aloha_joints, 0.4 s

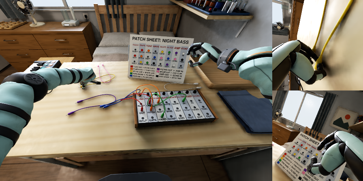R joints 35 70 -1 122 76 -54 62, 545 -239 1097, 44 52 -73, 84 6 55, 13, tips 14 22 91, 14 57 91, 5 37 62. L joints 96 35 -125 47 -122 65 -134, 688 350 801, -18 45 -87, -93 -38 0, 1, tips 15 -29 90, 15 -49 91, 6 -36 59. Torso joints 201. Base. Head -3 38. Camera 173 -5 1319, 67 -4 -74, -5 -100 1
[1.672, 0.614, -2.176, 0.817, -2.135, 1.126, -2.331, 0.01, 0.015, -0.029, 0.090, 0.015, -0.049, 0.091, 0.006, -0.036, 0.059, 0.610, 1.223, -0.018, 2.132, 1.333, -0.946, 1.078, 0.16, 0.014, 0.022, 0.091, 0.014, 0.057, 0.091, 0.005, 0.037, 0.062, 0.201, 0.000, 0.000, 0.000, -0.047, 0.655]

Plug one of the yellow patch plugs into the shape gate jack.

[1.848, 0.735, -2.176, 0.998, -2.102, 1.222, -2.340, 0.00, 0.016, -0.037, 0.085, 0.018, -0.040, 0.086, 0.005, -0.036, 0.056, 0.608, 1.224, -0.016, 2.134, 1.332, -0.947, 1.080, 0.16, 0.014, 0.022, 0.090, 0.014, 0.057, 0.091, 0.005, 0.037, 0.062, 0.201, 0.000, 0.000, 0.000, -0.045, 0.655]
